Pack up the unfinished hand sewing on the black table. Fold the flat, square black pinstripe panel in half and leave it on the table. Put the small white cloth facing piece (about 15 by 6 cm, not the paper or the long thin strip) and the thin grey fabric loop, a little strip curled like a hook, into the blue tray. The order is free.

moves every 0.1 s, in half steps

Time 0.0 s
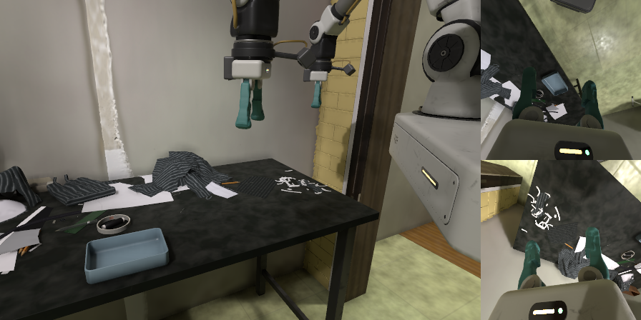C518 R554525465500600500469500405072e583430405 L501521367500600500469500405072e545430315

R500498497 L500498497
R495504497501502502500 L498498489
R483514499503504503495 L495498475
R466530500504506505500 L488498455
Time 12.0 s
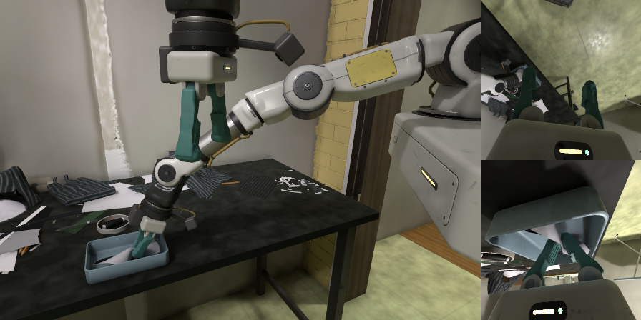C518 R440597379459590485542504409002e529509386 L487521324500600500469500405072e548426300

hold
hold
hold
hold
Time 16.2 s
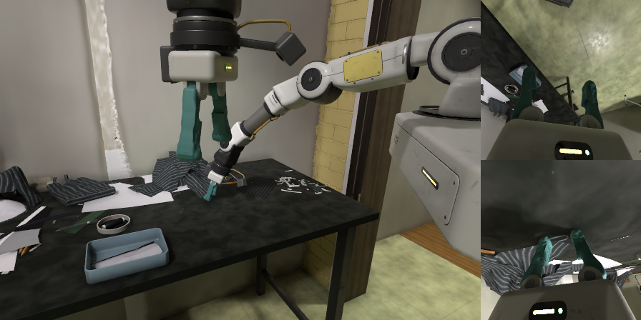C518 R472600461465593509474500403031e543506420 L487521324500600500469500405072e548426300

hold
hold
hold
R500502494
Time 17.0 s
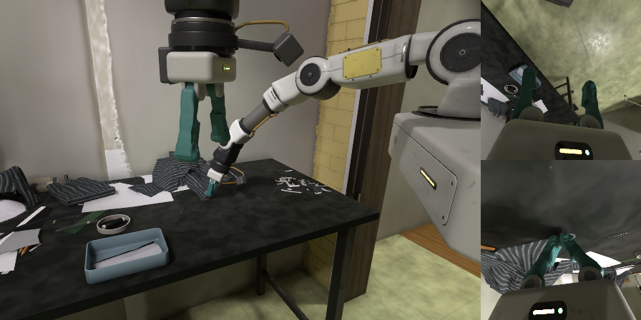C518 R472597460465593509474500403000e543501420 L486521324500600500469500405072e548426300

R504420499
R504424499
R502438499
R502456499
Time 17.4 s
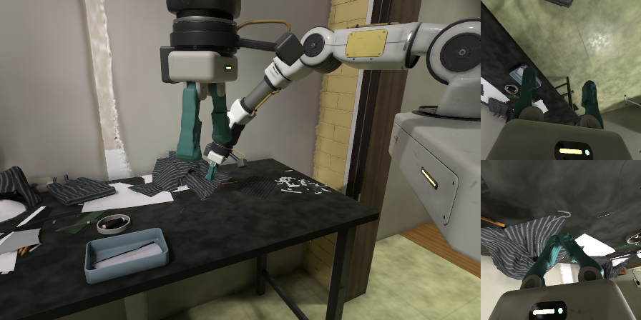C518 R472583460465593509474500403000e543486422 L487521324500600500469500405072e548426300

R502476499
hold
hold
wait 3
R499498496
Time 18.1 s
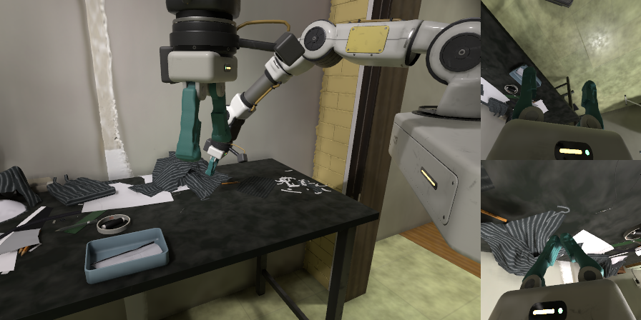C518 R472580461465593509474500403000e544484422 L487521324500600500469500405072e548426300

hold
hold
hold
R497514497500516500510
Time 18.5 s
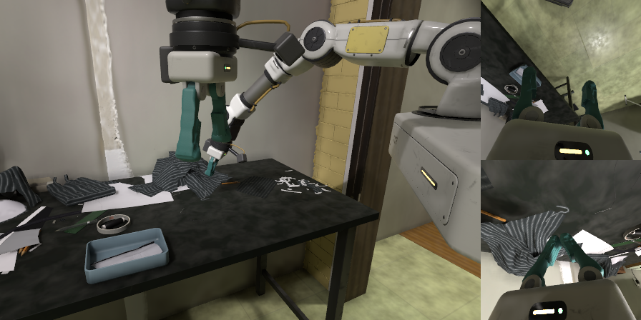C518 R472580460465593509473500404000e543484422 L487521324500600500469500405072e548426300

R495534494499536498512
R491556492499556496500
R491566492499566496517
R489562491500564497500
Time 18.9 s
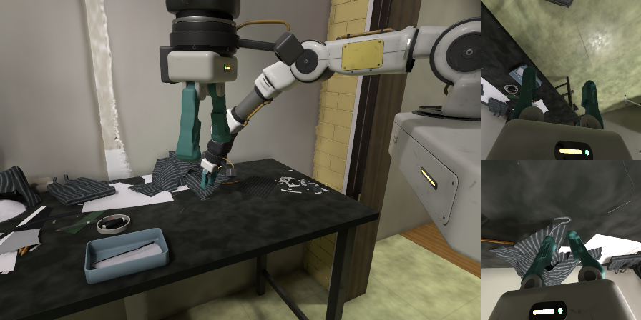C518 R470592459473594519440499420017e537494415 L487521324500600500469500405072e548426300

R492552491499556498500
R495536494500536500500
R499526496500518500500
R500518497
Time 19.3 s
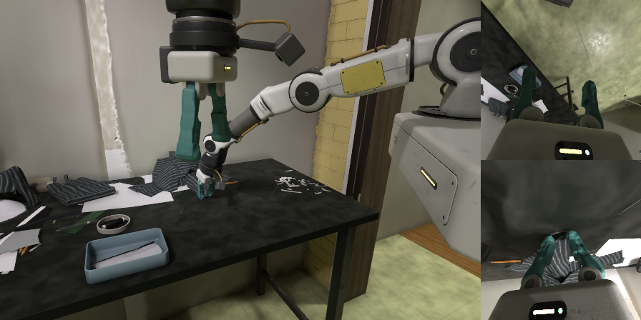C518 R468599458479595524424499435017e537509409 L487521324500600500469500405072e548426300

R503516497
hold
R503504497
hold
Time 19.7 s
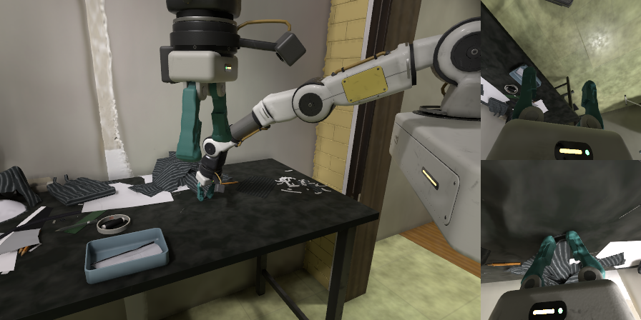C518 R468600458478594525424500435017e538514409 L487521324500600500469500405072e548426300

hold
hold
R504504499500498500493
R504506499
R506506498500500500500
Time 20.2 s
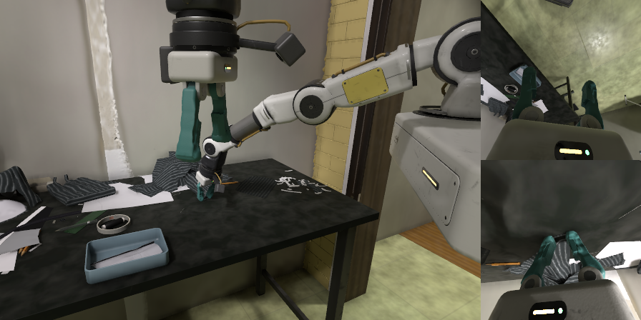C518 R468600459478594525424500435015e539515409 L487521324500600500469500405072e548426300

R506506498500500500504
hold
hold
hold
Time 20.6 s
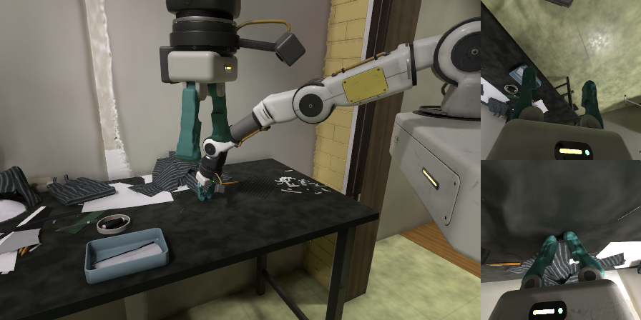C518 R468600459478594525424500435011e539515409 L487521324500600500469500405072e548426300

hold
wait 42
R503506497500500500497
hold
R504506499500500500497
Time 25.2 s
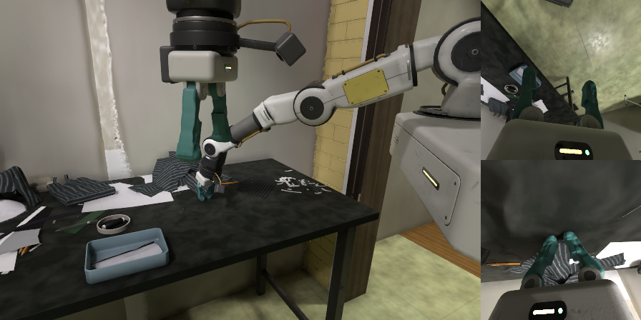C518 R468600458479594525424500435006e539516408 L487521324500600500469500405072e548426300

R506506498498500501497
hold
hold
hold
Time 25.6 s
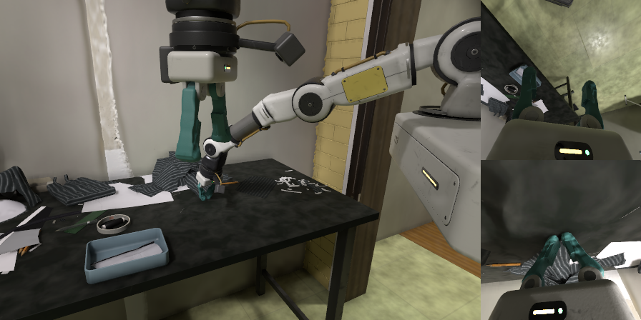C518 R468600459478594525424499435004e538514409 L487521324500600500469500405072e548426300

hold
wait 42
R503506497499500498495
Re513526497
Re507514499
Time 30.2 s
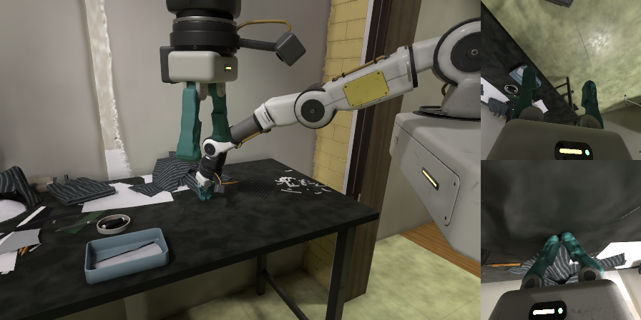C518 R468600459479595525424500435004e540517409 L487521324500600500469500405072e548426300

Re502498499
Re504502499
Re503502497
Re503502497
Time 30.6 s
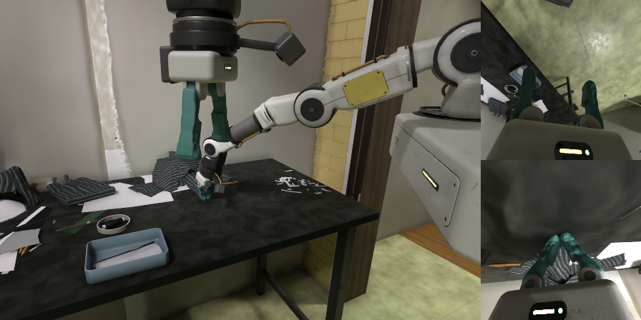C518 R468600459479595525424500435000e539517409 L487521324500600500469500405072e548426300

Re503502497
R503498497500498500500
R503484497
R503464497
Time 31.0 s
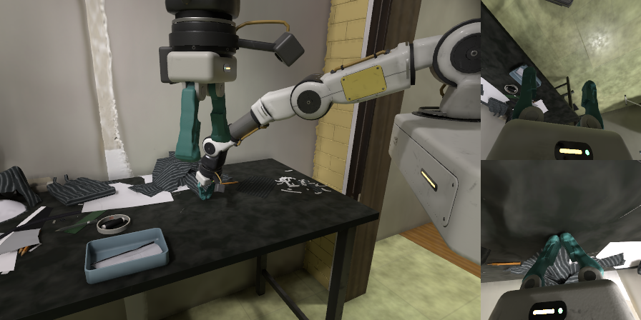C518 R468599458479595525424500435000e537512409 L486521324500600500469500405072e548426300

R504440499
R506424498
R505420496
R502432496
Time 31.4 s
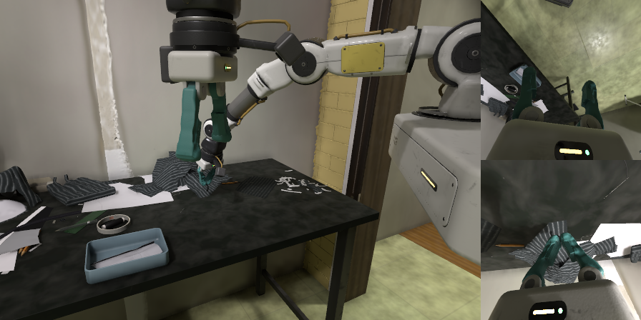C518 R469585458478594525424500435000e533494408 L487521324500600500469500405072e548426300

R502448499
R502466499
hold
R502494499
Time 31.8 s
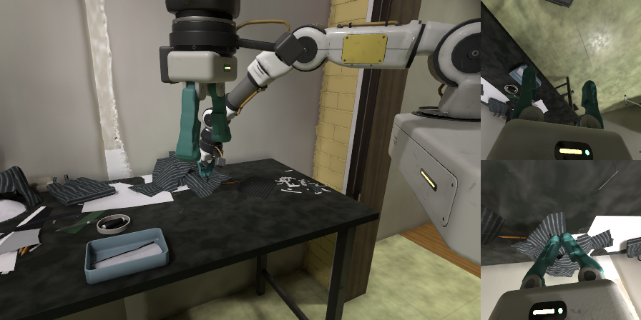C518 R469580458479595525424500435000e533487408 L487521324500600500469500405072e548426300

hold
hold
hold
hold
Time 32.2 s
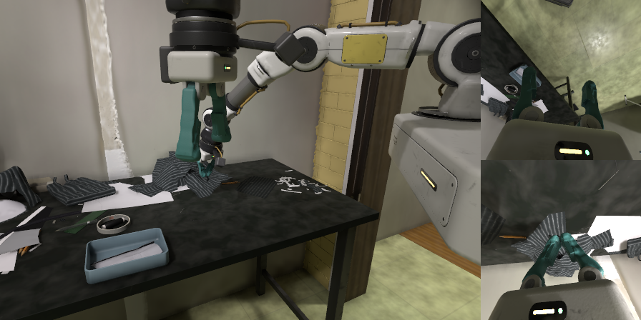C518 R469580458479595524424500435000e533487408 L487521324500600500469500405072e548426300

R502496496
R496496483500496500500
R490494464501492502500
R479494436501484502500
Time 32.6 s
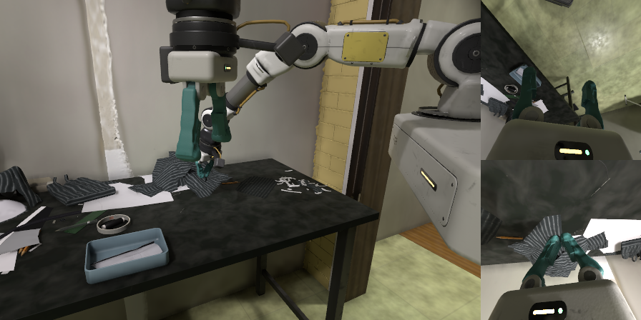C518 R467580454477594524427500432000e533486407 L487521324500600500469500405072e548426300

R471492411500478503500
R467490397501474504500
R464490388501470504500
R463492387503470503500
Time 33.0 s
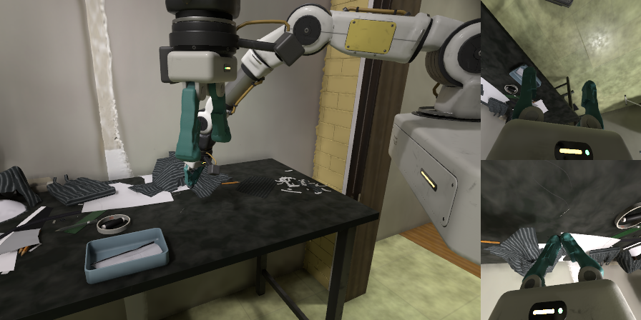C518 R460578434471594520441499420000e530480399 L487521324500600500469500405072e548426300

R462492385503470503500
R462490385501470504500
R462490385500470503500
R460490384500470503500
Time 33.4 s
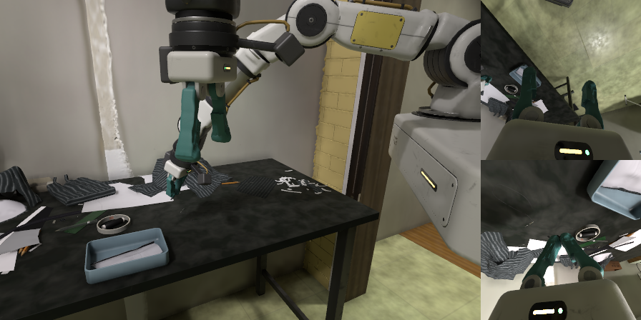C518 R452577411466593515458499409000e528477389 L487521324500600500469500405072e548426300

R462492385501470504500
R462490385501470504500
R463492387501470504500
R467500397501472504500
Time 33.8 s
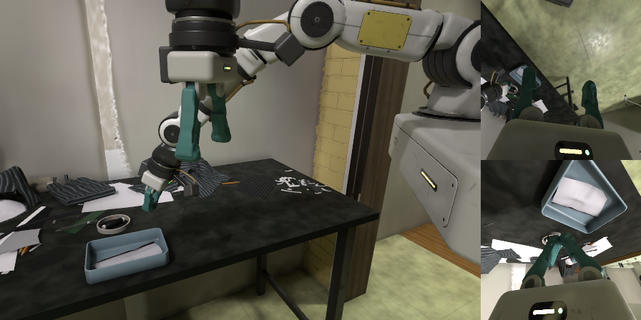C518 R444575389461592508477499403000e527479380 L487521324500600500469500405072e548426300

R471514411500474503500
R481538438501482502500
R490560464
R498574486
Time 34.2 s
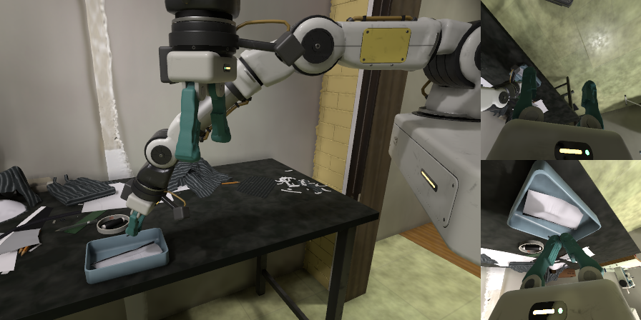C518 R440584378460591505487500401000e525489375 L487521324500600500469500405072e548426300

R500574497498500501500
R503562503
R504546505
R503526503
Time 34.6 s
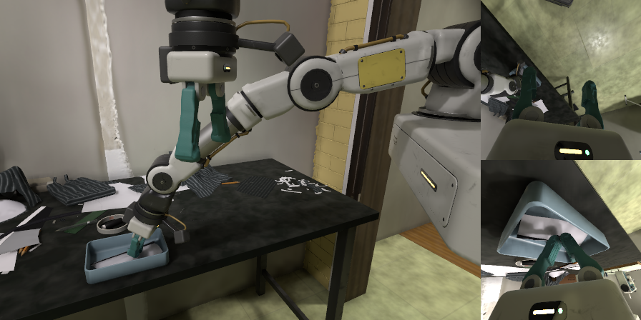C518 R440596378460591504488499401000e527504375 L487521324500600500469500405072e548426300

hold
hold
hold
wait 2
R504496502
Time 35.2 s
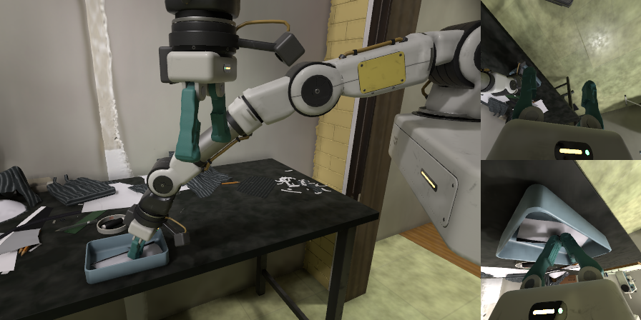C518 R440597378459591504487499401000e527506375 L487521324500600500469500405072e548426300

hold
R504498502
hold
hold
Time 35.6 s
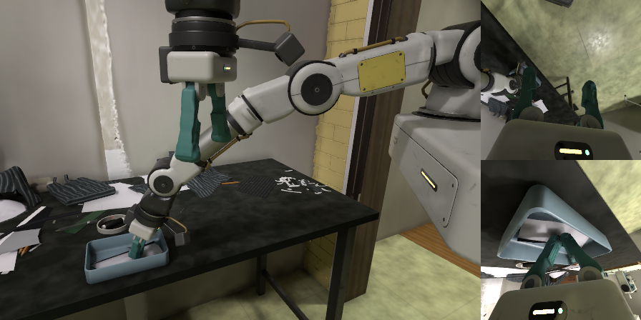C518 R440597378459591504487499401000e527506375 L487521324500600500469500405072e548426300

hold
R503496500500500500520
hold
hold
R503498500
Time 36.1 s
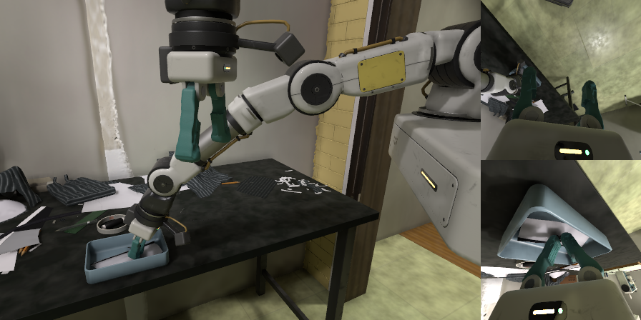C518 R440596378460591504487499401008e527506375 L487521324500600500469500405072e548426300

hold
hold
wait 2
R503482500
R504462502
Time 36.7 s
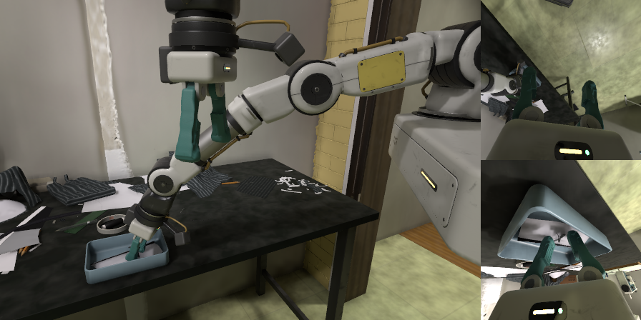C518 R440596378460591504487499401021e527505375 L487521324500600500469500405072e548426300

R509434508
R517422520
R535436549500502500500
R554464578501506502500
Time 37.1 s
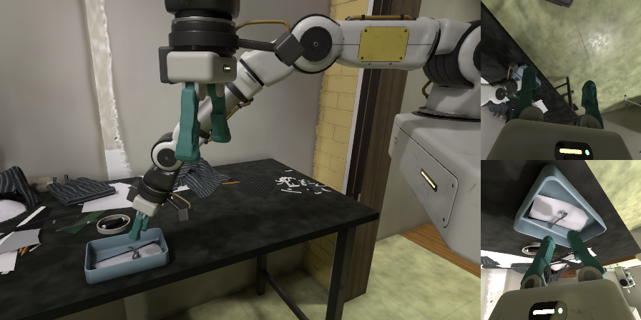C518 R443583382459591504487499401021e526486377 L487521324500600500469500405072e548426300

R565486597501508502500
R568496600501506502500
R568502600501506502500
R568502600501506502503
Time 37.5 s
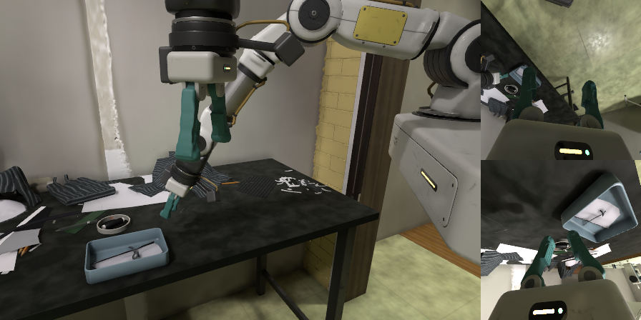C518 R456582401458590507483500401021e528476389 L487521324500600500469500405072e548426300

R566500599500506500500
R565500597500506500500
R565502597501506502500
R566500599500506503500
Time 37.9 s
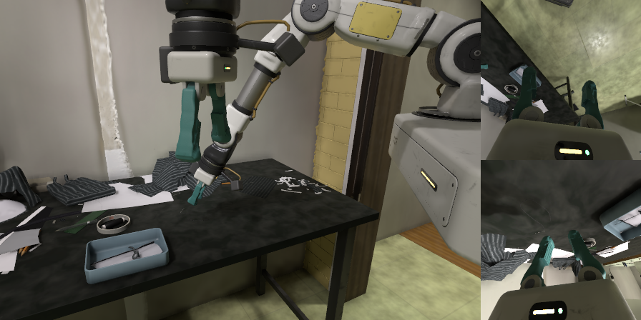C518 R468582420457590509479500402024e534471404 L487521324500600500469500405072e548426300

R568500597500506503500
R568500597501506502500
R567502596501506502500
R565500597501506502503
